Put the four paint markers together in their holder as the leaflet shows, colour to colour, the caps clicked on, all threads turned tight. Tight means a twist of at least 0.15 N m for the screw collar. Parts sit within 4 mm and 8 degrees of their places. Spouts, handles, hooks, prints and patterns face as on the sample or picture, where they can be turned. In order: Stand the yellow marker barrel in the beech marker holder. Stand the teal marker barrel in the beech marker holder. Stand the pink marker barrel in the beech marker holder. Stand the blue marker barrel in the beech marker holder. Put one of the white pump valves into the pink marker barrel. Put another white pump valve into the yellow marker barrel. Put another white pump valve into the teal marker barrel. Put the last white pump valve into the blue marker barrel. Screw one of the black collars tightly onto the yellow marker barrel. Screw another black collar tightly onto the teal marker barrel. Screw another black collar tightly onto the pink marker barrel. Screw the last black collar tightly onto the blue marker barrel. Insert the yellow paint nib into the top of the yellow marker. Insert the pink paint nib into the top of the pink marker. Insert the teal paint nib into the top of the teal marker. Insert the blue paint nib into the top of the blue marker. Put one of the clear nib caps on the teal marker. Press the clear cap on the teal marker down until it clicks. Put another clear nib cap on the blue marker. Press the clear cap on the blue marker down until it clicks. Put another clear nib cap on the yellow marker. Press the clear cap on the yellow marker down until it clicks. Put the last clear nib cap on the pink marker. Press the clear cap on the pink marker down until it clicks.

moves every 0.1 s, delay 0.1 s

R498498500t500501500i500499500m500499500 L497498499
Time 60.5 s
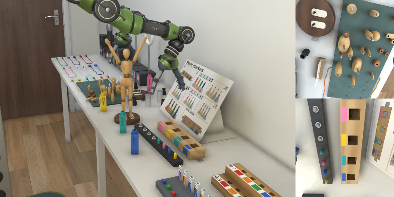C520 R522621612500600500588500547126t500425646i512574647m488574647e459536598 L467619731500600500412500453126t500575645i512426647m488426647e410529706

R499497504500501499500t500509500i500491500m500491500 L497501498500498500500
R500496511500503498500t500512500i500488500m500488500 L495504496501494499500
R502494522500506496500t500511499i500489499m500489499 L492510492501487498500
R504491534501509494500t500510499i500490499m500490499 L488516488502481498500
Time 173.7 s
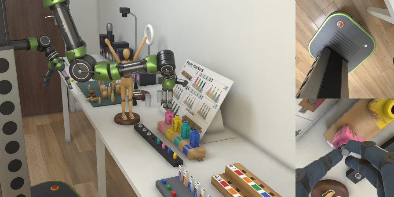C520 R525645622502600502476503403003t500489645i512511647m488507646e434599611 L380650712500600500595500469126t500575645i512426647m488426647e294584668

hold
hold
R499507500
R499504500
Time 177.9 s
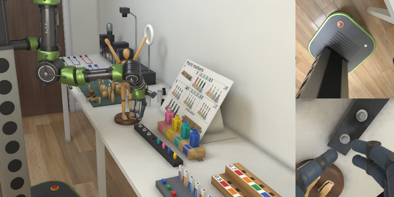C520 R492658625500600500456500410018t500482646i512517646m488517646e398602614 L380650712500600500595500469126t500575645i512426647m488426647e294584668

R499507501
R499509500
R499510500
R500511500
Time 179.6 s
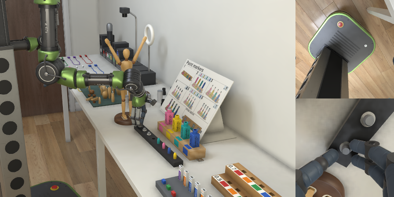C520 R492666625500600500456500410013t500484646i512514646m488514647e399602614 L380650712500600500595500469126t500575645i512426647m488426647e294584668

Rt500505500i500496500m500495500
Rt500500499i500495500m500495500
Rt500499500i500501500m500495500
R500500500t500502499i500499499m500500499
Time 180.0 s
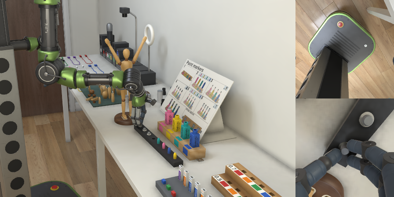C520 R492666625500600500456500410005t500487646i512511647m488509647e399602613 L380650712500600500595500469126t500575645i512426647m488426647e294584668

Rt500504499m500501499
Rm500501500
R500498500t500502500i500498500
R500497500
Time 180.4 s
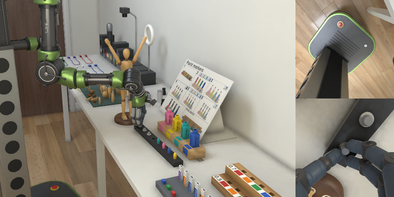C520 R492666625500600499456500410004t500488645i512512647m488508646e399602613 L380650712500600500595500469126t500575645i512426647m488426647e294584668

R500496500
R499495500
R499494500
R499494500
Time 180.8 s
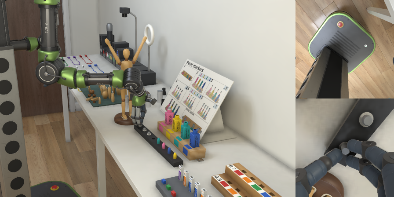C520 R492665625500600499456500410004t500488646i512512647m488508646e399602613 L380650712500600500595500469126t500575645i512426647m488426647e294584668

hold
hold
R500499500
hold
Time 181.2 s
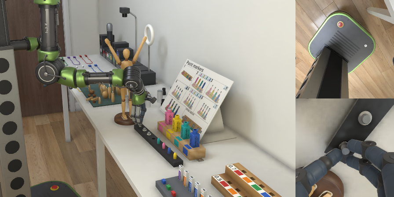C520 R492664625500600499456500410004t500488646i512512647m488508646e398602613 L380650712500600500595500469126t500575645i512426647m488426647e294584668

hold
R500495500
R500489499
R504481497
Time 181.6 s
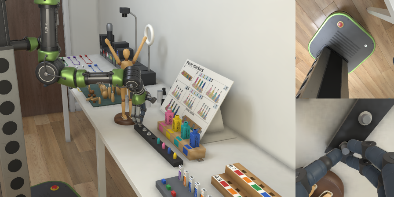C520 R492664625500600499456500410004t500488646i512512647m488508646e398602613 L380650712500600500595500469126t500575645i512426647m488426647e294584668

R509474494
R519467490500500501500
R528461485
R538458480
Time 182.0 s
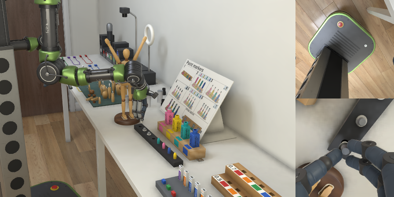C520 R496655623500600500456500410004t500488646i512512647m488508646e404603613 L380650712500600500595500469126t500575645i512426647m488426647e294584668

R544458476
R549460474499500501500
R551462474
R553466474
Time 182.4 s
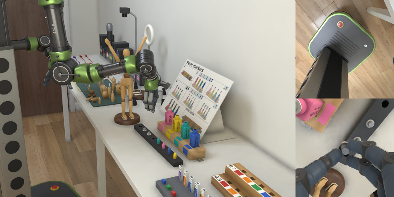C520 R508643616499600500456499410004t500488646i512512647m488508646e416602612 L380650712500600500595500469126t500575645i512426647m488426647e294584668

R554472475
R549484477499500501500
R542496482499500501500
R527508488
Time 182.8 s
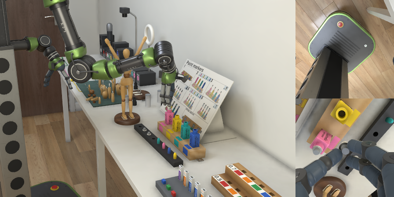C520 R525634608498600499456498410004t500488646i512512647m488508646e436598608 L381650712500600500595500469126t500575645i512426647m488426647e294584668

R513513494
R503511498
hold
hold
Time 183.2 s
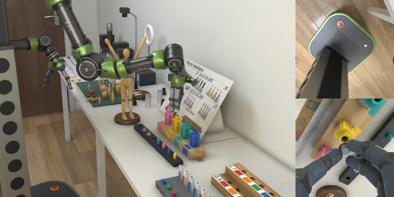C520 R532638605497600498456497410004t500488646i512512647m488508646e442595606 L381650712499600500595500469126t500575645i512426647m488426647e294584668

R499500500
hold
hold
R499500500499500499500
R499501501498500498500
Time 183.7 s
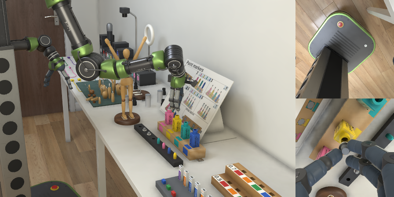C520 R532638605497600498456497410004t500488646i512512647m488508646e442595606 L381650712500600500595500469126t500575645i512426647m488426647e294584668

R498502501497500498500
R498503501496500498500
R498504500497500498500
R499505500
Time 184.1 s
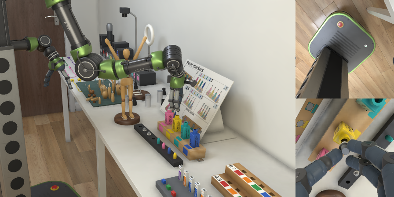C520 R532639605499600495456495410004t500488646i512512647m488508646e441596607 L381650712500600500595500469126t500575645i512426647m488426647e294584668

R499507500
R499508500
R499508501
R499506500
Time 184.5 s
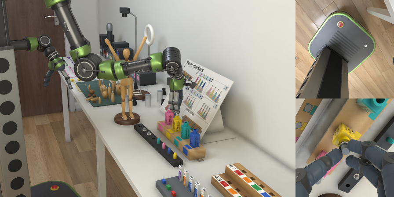C520 R532641605500600494456494410004t500488646i512512647m488508646e440596607 L381650712500600500595500469126t500575645i512426647m488426647e294584668

hold
R499502500
hold
hold
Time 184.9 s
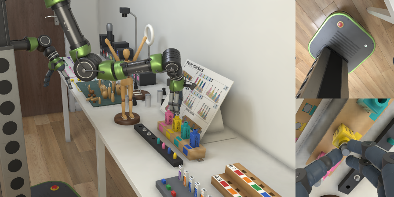C520 R532642605500600494456495410004t500489646i512512647m488508646e440596607 L380650712500600500595500469126t500575645i512426647m488426647e294584668

R499502500t500502499i500496498m500499499
R499504500t500503499i500495498
R499505500
R499506500i500496499m500499500
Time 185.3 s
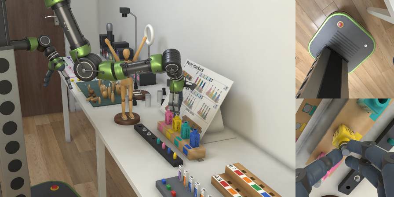C520 R532643605500600494456495410003t500489645i512511647m488507646e440596607 L380650712500600500595500469126t500575645i512426647m488426647e294584668

R499507500
R498509500
R498510500
R498511500
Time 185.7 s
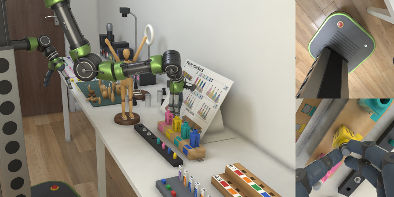C520 R532644605501600494456495410002t500489645i512511647m488506646e440596607 L380650712500600500595500469126t500575645i512426647m488426647e294584668

R498512500
R498512500
hold
hold
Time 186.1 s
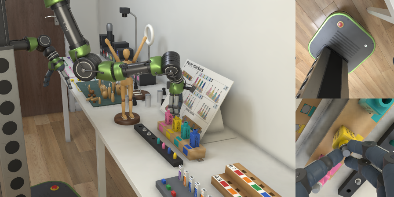C520 R532645605501600494456495410002t500490645i512512646m488506646e440597607 L380650712500600500595500469126t500575645i512426647m488426647e294584668

R498508500
R498504500
R498501500
R498498500
hold
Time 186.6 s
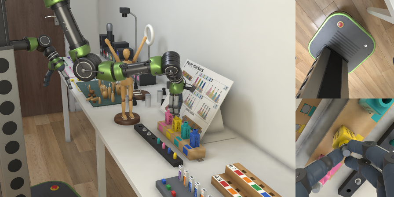C520 R532645605501600494456495410002t500490645i512512647m488506646e439597607 L380650712500600500595500469126t500575645i512426647m488426647e294584668

hold
R499499500
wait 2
Rt500502499i500498499
Rt500501500i500500499
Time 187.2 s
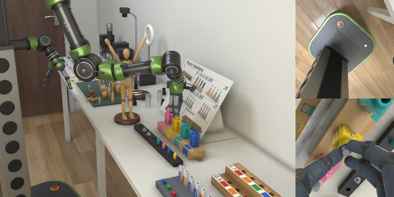C520 R532645605500600494456494410003t500489645i512512647m488506646e440597607 L381650712500600500595500469126t500575645i512426647m488426647e294584668

Rt500498500i500502500m500502500
Rt500497500i500503500m500503500
Rt500495500i500504500m500505500
Rt500493500i500506500m500509500
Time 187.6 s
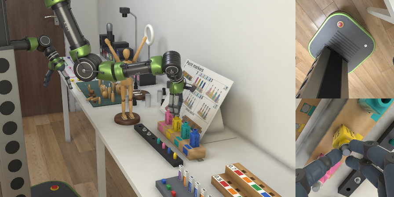C520 R532645605500600494456494410008t500486645i512515647m488509646e440597607 L381650712500600500595500469126t500575645i512426647m488426647e294584668

Ri500504500m500509501
Ri500502500
hold
hold
hold
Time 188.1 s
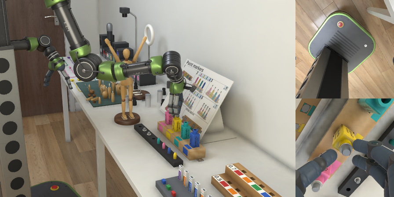C520 R532645605500600494456494410020t500481645i512519647m488517646e440597607 L381650712500600500595500469126t500575645i512426647m488426647e294584668

hold
R498491500t500502499i500497499m500499499
R495483501t500505498i500495498m500496499
R481480504501500500500t500502500i500498500m500499500
R465484509502500499500t500504499i500497499m500497499
R448497513503500500500t500507497i500494498m500494498
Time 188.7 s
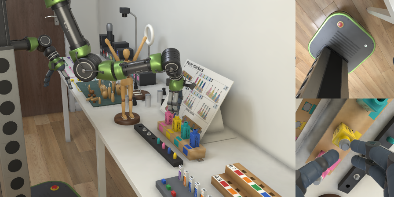C520 R531641605500600494456495410014t500484644i512515646m488515646e439597607 L381650712499600500595500469126t500575645i512426647m488426647e294584668

R438508516503500500500t500498501i500501501m500501501
R434520517503499501500
R437528517503499501500
R446534514503500501500
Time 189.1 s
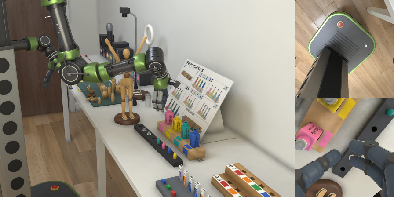C520 R510643610500600498456498410014t500484645i512515647m488515646e416602611 L380650712500600500595500469126t500575645i512426647m488426647e294584668

R458536511i500501500m500501500
R473533507
R486527504
R495517502
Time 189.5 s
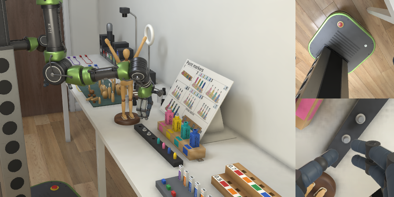C520 R497654614500600500456500410016t500483645i512516647m488516647e405603613 L380650712500600500595500469126t500575645i512426647m488426647e294584668

hold
hold
hold
hold
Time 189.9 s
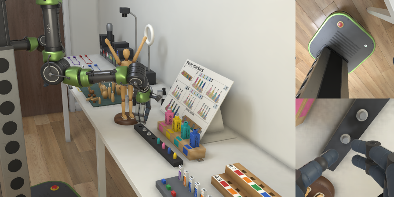C520 R497658614500600500456500410017t500483645i512516647m488516647e404603613 L380650712500600500595500469126t500575645i512426647m488426647e294584668

R500503499
R499507499
R499509499
R499510500
R500511500
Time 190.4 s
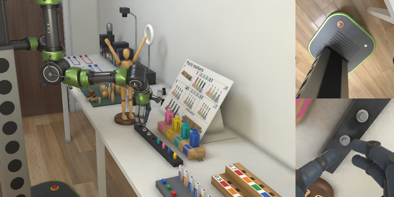C520 R497660614500600500456500410017t500483645i512516647m488516647e404603613 L380650712500600500595500469126t500575645i512426647m488426647e294584668

R500512500
R500514500
R499514500500500499500
R499513500
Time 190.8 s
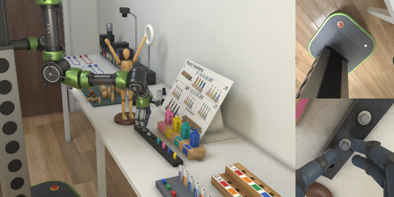C520 R497664614500600500456500410017t500483645i512516647m488516647e405603613 L380650712500600500595500469126t500575645i512426647m488426647e294584668

R499510500
hold
hold
hold
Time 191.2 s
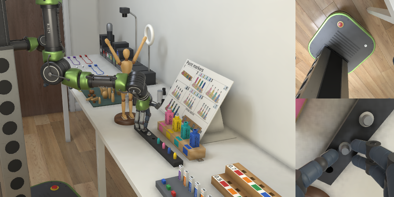C520 R497666614501600500456500410017t500483645i512517647m488516646e404602613 L380650712500600500595500469126t500575645i512426647m488426647e294584668

hold
R500501500t500504500i500495500m500495500
R500499500
Rt500505500m500495500
Rt500505500i500494500m500495500
Rt500505500i500495500m500495500
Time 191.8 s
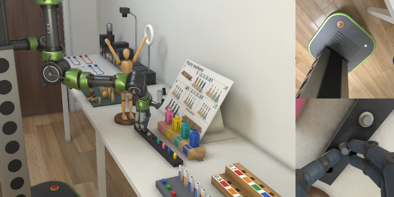C520 R497666614500600500456500410009t500486645i512513647m488512647e404603613 L380650712500600500595500469126t500575645i512426647m488426647e294584668

Rt500499500i500499500m500495500
Rt500499500m500495500
Rt500502499i500497499m500500499
Rt500504499
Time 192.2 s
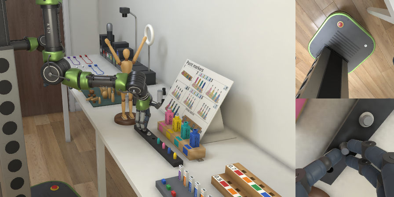C520 R497666614500600500456500410005t500487646i512512647m488507647e404603614 L380650712500600500595500469126t500575645i512426647m488426647e294584668

Rm500502500
R499498500
R499497500
R499496500
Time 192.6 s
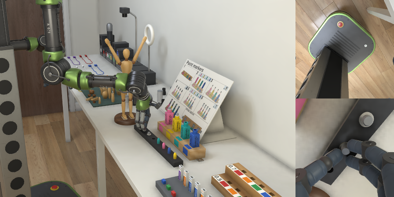C520 R497666614500600500456500410004t500489645i512512647m488508646e404603613 L380650712500600500595500469126t500575645i512426647m488426647e294584668

R500495500
R500494500
R500494500
R500495500
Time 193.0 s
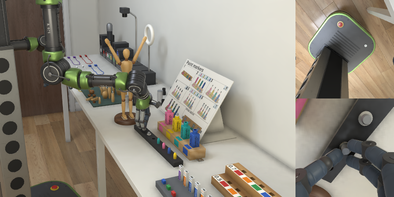C520 R497665614500600500456500410004t500489645i512512648m488508646e404603614 L380650712500600500595500469126t500575645i512426647m488426647e294584668

hold
hold
hold
R499495500
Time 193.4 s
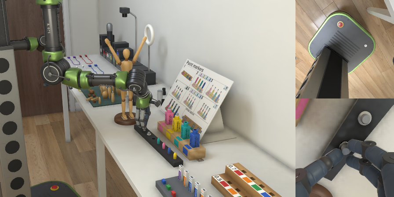C520 R497664614500600500456500410004t500489645i512512648m488508646e404603614 L380650712500600500595500469126t500575645i512426647m488426647e294584668

R500489499
R505479496
R511471492500500501500
R522464485
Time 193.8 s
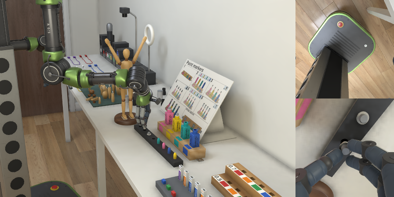C520 R498660613500600500456500410004t500489645i512512648m488508646e404603614 L380650712500600500595500469126t500575645i512426647m488426647e294584668

R532459478
R541457471
R546458467
R550460465499500501500
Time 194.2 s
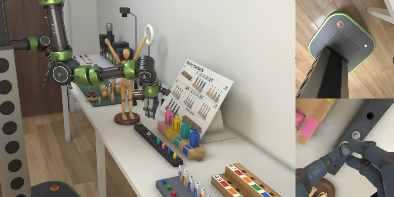C520 R508647606500600500456500410004t500489645i512512648m488508646e415602611 L380650712500600500595500469126t500575645i512426647m488426647e294584668

R552463465
R555467465
R555473466
R552485469499500501500
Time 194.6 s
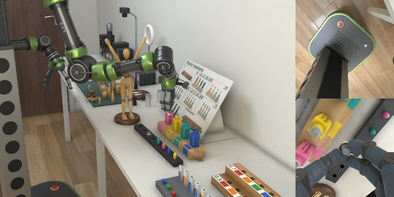C520 R527635593498600499456499410004t500489645i512512648m488508646e440596603 L381650712500600500595500469126t500575645i512426647m488426647e294584668

R545497475
R530508483
R515514491
R504512497
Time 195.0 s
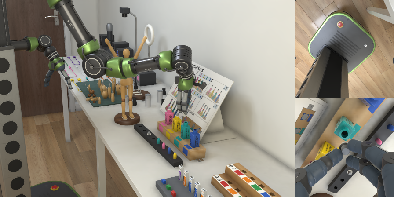C520 R539635587497600499456498410004t500489645i512512648m488508646e451591599 L381650712499600500595500469126t500575645i512426647m488426647e294584668

hold
hold
hold
hold
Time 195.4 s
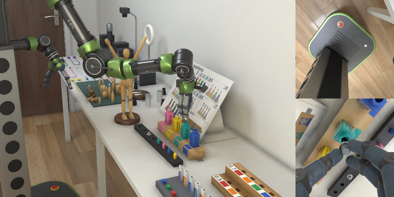C520 R539638586498600499456498410004t500489645i512512648m488508646e451590598 L381650712500600500595500469126t500575645i512426647m488426647e294584668

R499500501499500500500
R499501501498500499500
R498502501498500498500
R498503501498500498500
R498504501
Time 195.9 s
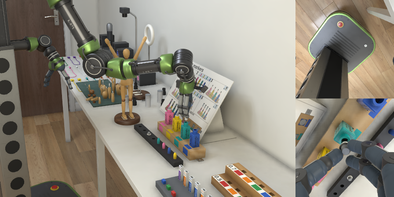C520 R540638586498600497456497410004t500489645i512512648m488508646e451590599 L381650712499600500595500469126t500575645i512426647m488426647e294584668

R499505501499500499500
R499506500
R499508500
R499507500
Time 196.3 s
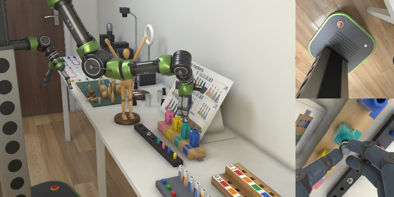C520 R539640587499600496456496410004t500489645i512512648m488508646e450591599 L381650712500600500595500469126t500575645i512426647m488426647e294584668

R499506500
hold
hold
hold
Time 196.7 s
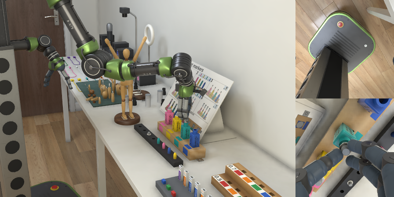C520 R539642587500600496456496410004t500489645i512512647m488508646e450591599 L380650712500600500595500469126t500575645i512426647m488426647e294584668

R498503501t500502499i500495498m500499499
R498504501t500503499m500498499
R498505501
R499506500i500495498
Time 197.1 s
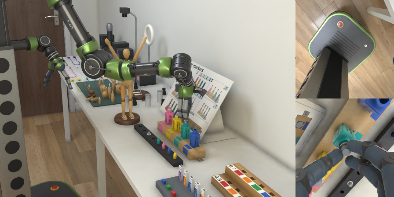C520 R539643587500600496456496410003t500489645i512512647m488507646e450591599 L381650712500600500595500469126t500575645i512426647m488426647e294584668

R499507500
R499509500
R498510500
R498511500
